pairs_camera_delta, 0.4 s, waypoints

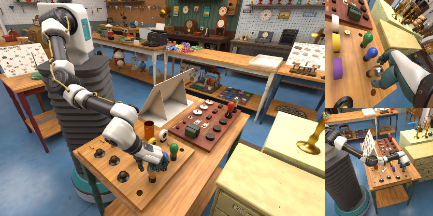R -40 227 636, -2 86 52, 98 -8 16, 58, tips 14 10 124, 24 83 125, 6 83 125, -10 40 66, -21 39 60. Base. Camera 597, 1 -86 -51

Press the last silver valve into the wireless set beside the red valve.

position x=+0 y=+0 z=+0 grip=-11 thumb thumb_x=+1 thumb_y=+6 thumb_z=+0 index index_x=+0 index_y=-6 index_z=+0 middle middle_x=+0 middle_y=-5 middle_z=+0 ring ring_x=+0 ring_y=+0 ring_z=-1 little little_x=+0 little_y=+0 little_z=+0 | base forward=+0 left=+0 turn_left=+0.0
